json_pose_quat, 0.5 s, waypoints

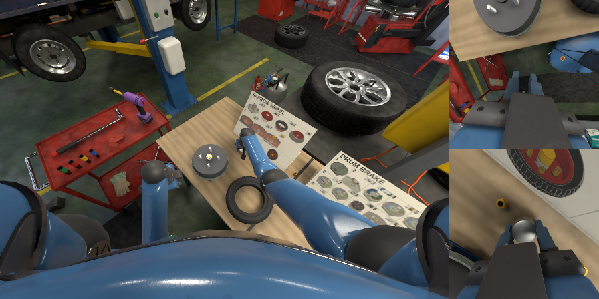R 648 -93 27, 24 1 -97, 6 -100 0, 48. L 355 220 219, 26 -1 -97, -90 -36 -23, 23. Base. Camera 99 2 892, 53 2 -85, 3 -100 0
{"right": {"position": [0.648, -0.093, 0.027], "rotation": [0.003, -0.992, -0.031, -0.123], "gripper": 0.048}, "left": {"position": [0.355, 0.220, 0.219], "rotation": [0.069, -0.819, 0.560, -0.109], "gripper": 0.023}, "base": [0.000, 0.000, 0.000]}

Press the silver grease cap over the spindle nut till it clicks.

{"right": {"position": [0.648, -0.092, 0.050], "rotation": [0.003, -0.992, -0.031, -0.124], "gripper": 0.038}}
